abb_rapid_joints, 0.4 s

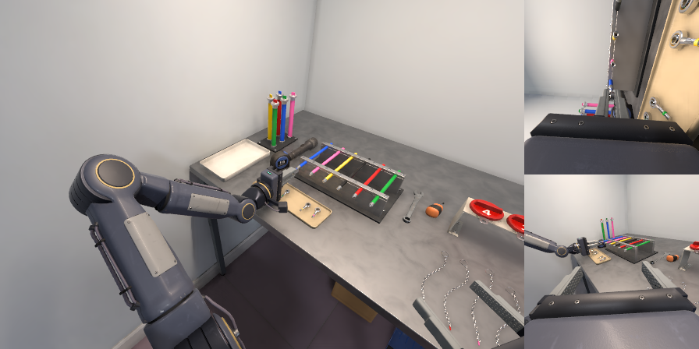R joints 5 -3 1 142 102 53 32, 375 -69 145, 58 81 -7, 81 -58 -3, 110. L joints -103 -35 -122 118 -38 -39 68, 560 373 75, 100 -6 -2, -2 1 -100, 9. Torso joints 340. Camera 37 56 546, 60 50 -62, 64 -77 0
T_ROB_R: MoveAbsJ [5.2,-3.1,0.5,142.2,101.8,53.3,32.4], vmax, fine, tool0;
T_ROB_R: g_MoveTo 110.0;
T_ROB_L: MoveAbsJ [-102.8,-34.8,-122.1,118.4,-38.1,-38.7,68.4], vmax, fine, tool0;
T_ROB_L: g_MoveTo 8.7;
Set_torso [339.7];

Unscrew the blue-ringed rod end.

T_ROB_R: MoveAbsJ [5.2,-3.0,0.5,142.2,101.9,53.3,32.4], vmax, fine, tool0;
T_ROB_L: MoveAbsJ [-98.8,-39.4,-115.3,118.4,-34.7,-35.4,82.8], vmax, fine, tool0;
T_ROB_L: g_MoveTo 0.0;
